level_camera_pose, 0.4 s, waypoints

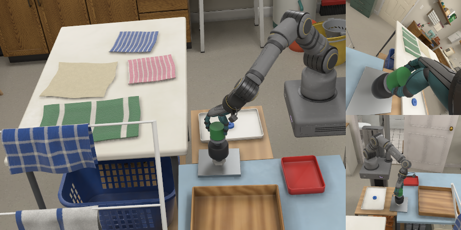R 49 1064 1338, 0 100 0, -84 0 54, 44, tips 12 10 105, 18 68 105, 3 66 105. Base. Camera 1221, -6 59 80, 100 10 0
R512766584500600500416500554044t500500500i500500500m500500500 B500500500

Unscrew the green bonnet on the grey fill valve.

R512766584501600500408500462029t503525495i500483497m501492498
